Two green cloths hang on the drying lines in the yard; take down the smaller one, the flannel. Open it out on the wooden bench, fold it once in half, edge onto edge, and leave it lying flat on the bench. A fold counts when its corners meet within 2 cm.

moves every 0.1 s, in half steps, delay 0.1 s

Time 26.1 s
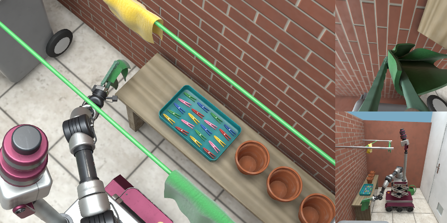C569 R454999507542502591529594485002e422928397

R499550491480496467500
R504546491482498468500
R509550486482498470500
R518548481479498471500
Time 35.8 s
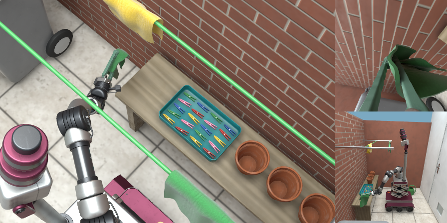C569 R456977508534500594540590486002e421904396

hold
hold
hold
hold
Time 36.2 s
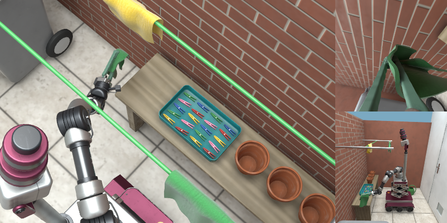C569 R456977508534500594540590486002e421904396

hold
hold
hold
hold
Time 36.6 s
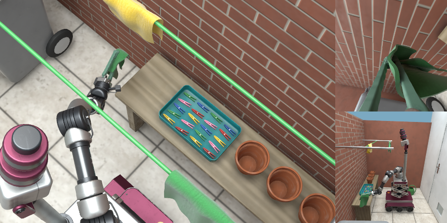C569 R456977508534500594540590486002e421904396

hold
hold
hold
R500506506487498501500
R501514513473496503500
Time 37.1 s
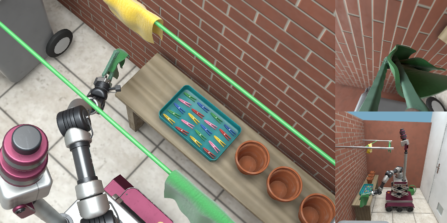C569 R456977508534500594540590486002e421904396

R503516514468494501500
R503520514468494501500
R503520514467496503500
R502518511467496503500
